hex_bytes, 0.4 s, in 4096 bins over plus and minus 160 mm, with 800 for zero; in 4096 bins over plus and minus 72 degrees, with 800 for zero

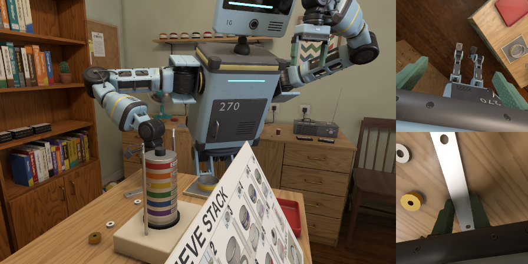R -156 406 797, -1 100 0, -62 -1 79, 27. L 389 -34 880, 0 100 0, -95 0 -30, 110. Base. Camera 421, 0 25 97, 100 -2 0

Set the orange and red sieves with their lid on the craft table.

8008007FA800800800A49800800800800800800000800800800
